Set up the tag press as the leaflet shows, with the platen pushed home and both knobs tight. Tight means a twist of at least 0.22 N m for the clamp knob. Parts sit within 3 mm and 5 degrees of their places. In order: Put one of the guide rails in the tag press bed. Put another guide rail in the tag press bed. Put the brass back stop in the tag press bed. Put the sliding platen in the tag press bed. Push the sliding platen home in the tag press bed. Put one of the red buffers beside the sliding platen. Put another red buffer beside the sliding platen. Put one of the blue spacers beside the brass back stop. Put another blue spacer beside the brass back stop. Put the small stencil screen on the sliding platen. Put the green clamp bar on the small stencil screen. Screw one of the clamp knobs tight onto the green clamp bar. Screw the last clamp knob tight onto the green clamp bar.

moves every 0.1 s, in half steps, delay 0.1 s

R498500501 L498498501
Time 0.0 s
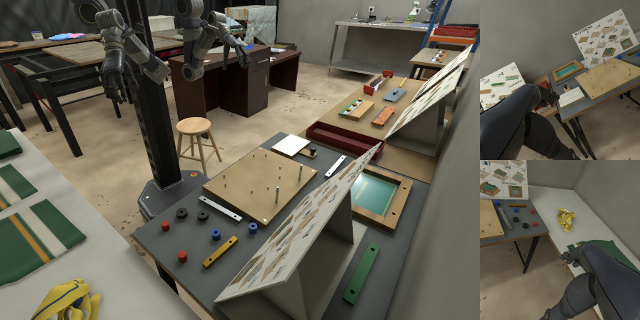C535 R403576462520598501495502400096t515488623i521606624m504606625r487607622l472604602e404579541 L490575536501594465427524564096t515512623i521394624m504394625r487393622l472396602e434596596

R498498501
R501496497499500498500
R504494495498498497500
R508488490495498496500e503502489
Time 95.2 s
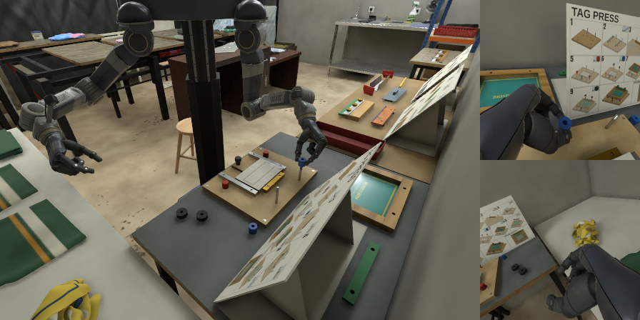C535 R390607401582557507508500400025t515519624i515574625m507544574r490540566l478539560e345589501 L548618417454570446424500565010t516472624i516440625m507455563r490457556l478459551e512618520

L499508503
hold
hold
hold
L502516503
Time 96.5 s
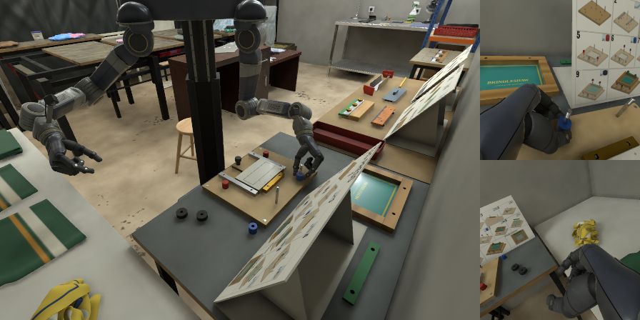C535 R390607401582557507508500400025t515519624i515574625m507544574r490540566l478539560e345589501 L548633417454570446424500565010t516472624i516440625m507455563r490457556l478459551e506618522

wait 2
Lt500492498i501507498
Lt500501500i500501500
Lt500502500i500499500
Lt500503500i500497500
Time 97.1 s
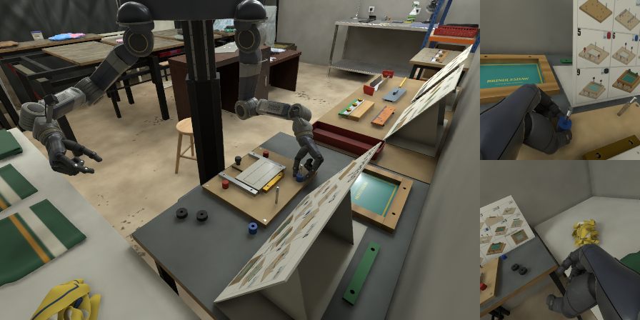C535 R390607401582557507508500400025t515519624i515574625m507544574r490540566l478539560e345589501 L548634417454570446424500565011t516473624i515439626m507455563r490457556l478459551e506618522

Lt500503500i500496500
Lt500507500i500489500m500500502r500501502l500501501
Lt500513500i500484500m500501506r500503503l501503503
Lt500509500m500501504r500502506l500502505
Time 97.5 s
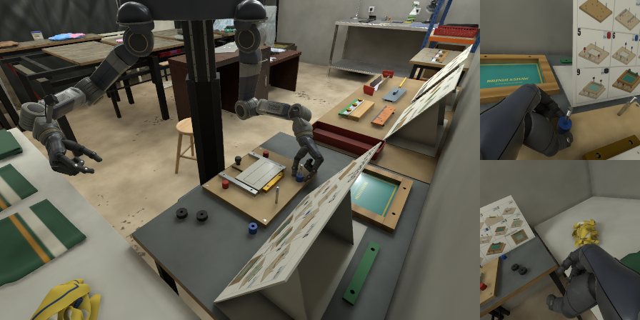C535 R390607401582557507508500400025t515519624i515574625m507544574r490540566l478539560e345589501 L548634417454570446424500565020t516479624i515432626m507455564r490458557l478459551e506618522

Lm499500506r500501504
Lm499500505r500500503l500500503
Lm500500505r500500502l500499503
Lm500501504r500500502
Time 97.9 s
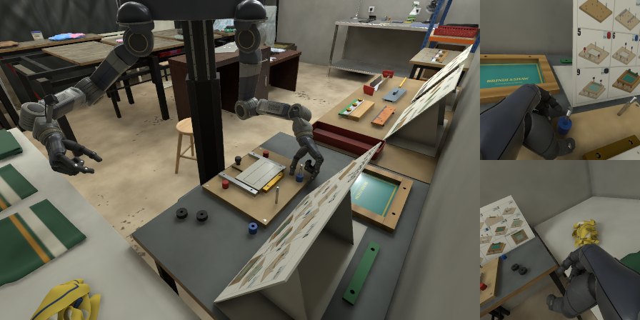C535 R390607401582557507508500400025t515519624i515574625m507544574r490540566l478539560e345589501 L548634417454570446424500565032t516486624i516421626m506456572r490460562l478461556e506618522

L501498502r500500502l501500502
Lt499500500r500500502
L501486502r500500502l501500501
L501468502r500500502l500500501
L496446498
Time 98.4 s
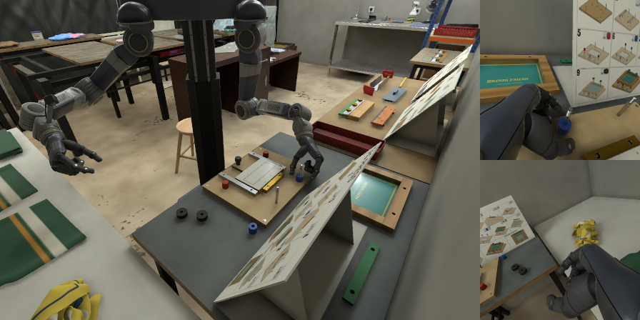C535 R390607401582557507508500400025t515519624i515574625m507544574r490540566l478539560e345589501 L548633417454570446424500565032t515486624i516421626m506457574r490460565l479461559e506618522

L487426487502502499500
L470432467505506497500
L452458443507510493500e574492468
L440482427509512492500
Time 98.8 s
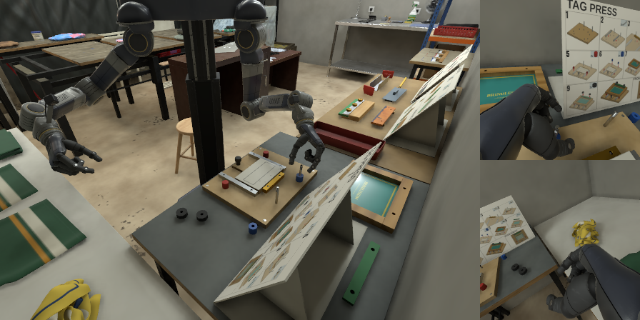C535 R390607401582557506508500400025t515519624i515574625m507544574r490540566l478539560e345589501 L544619413454572448425500566032t515486624i516421626m506457574r490460566l478461560e514618519

L436498424510512489500
L432502422510512489500
L432504422508510490500
L433504424508510490500
